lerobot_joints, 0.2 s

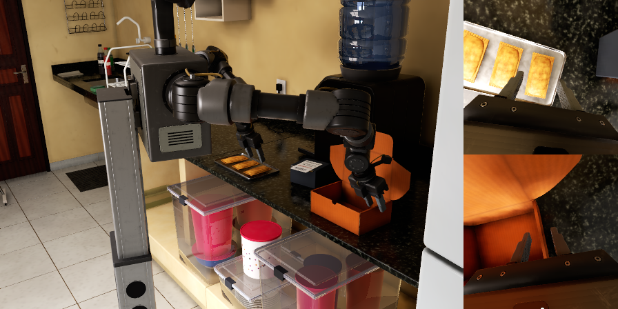R joints 88 32 -118 90 -39 -20 -53, 641 -228 86, 44 13 -89, 29 -96 0, 40. L joints 88 51 -123 123 -59 -41 -4, 450 367 76, 35 13 -93, 35 -94 0, 67. Torso joints 930. Camera -165 -1418 749, 26 91 -33, 96 -29 -3
{"right_j1.pos": 87.8, "right_j2.pos": 32.0, "right_j3.pos": -118.5, "right_j4.pos": 89.9, "right_j5.pos": -38.7, "right_j6.pos": -19.5, "right_j7.pos": -53.2, "right_grip.pos": 37, "left_j1.pos": 88.1, "left_j2.pos": 51.3, "left_j3.pos": -122.9, "left_j4.pos": 122.7, "left_j5.pos": -59.4, "left_j6.pos": -40.9, "left_j7.pos": -3.8, "left_grip.pos": 61, "t1.pos": 930.2}

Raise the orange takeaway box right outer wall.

{"right_j1.pos": 85.5, "right_j2.pos": 31.4, "right_j3.pos": -118.8, "right_j4.pos": 88.1, "right_j5.pos": -36.6, "right_j6.pos": -20.1, "right_j7.pos": -54.8, "right_grip.pos": 37, "left_j1.pos": 88.1, "left_j2.pos": 51.4, "left_j3.pos": -122.9, "left_j4.pos": 122.7, "left_j5.pos": -59.4, "left_j6.pos": -40.9, "left_j7.pos": -3.7, "left_grip.pos": 61, "t1.pos": 930.2}
